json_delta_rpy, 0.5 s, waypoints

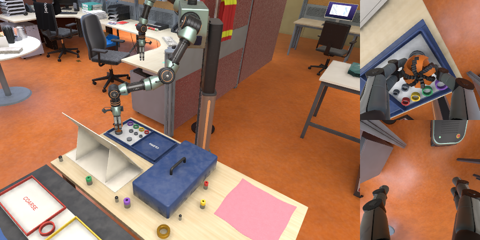R 419 -391 227, 0 0 -100, 0 100 0, 126, tips 0 -75 146, 12 74 147, -12 74 147. L 514 433 61, 0 1 -100, 22 -98 -1, 47, tips 0 32 145, 12 -32 146, -12 -32 146. Base. Camera 222 1743 966, -6 -83 -55, -100 5 4

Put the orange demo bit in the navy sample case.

{"left": {"position": {"x": -1.1, "y": 0.8, "z": -2.7}, "rotation": {"roll": -0.2, "pitch": 0.0, "yaw": -0.1}, "grip": 0.25, "thumb": {"thumb_x": 0.0, "thumb_y": -19.2, "thumb_z": -5.1}, "index": {"index_x": 0.0, "index_y": 16.2, "index_z": -3.7}, "middle": {"middle_x": 0.0, "middle_y": 16.0, "middle_z": -3.7}}, "base": {"forward": -0.1, "left": 0.2, "turn_left": 0.0}}
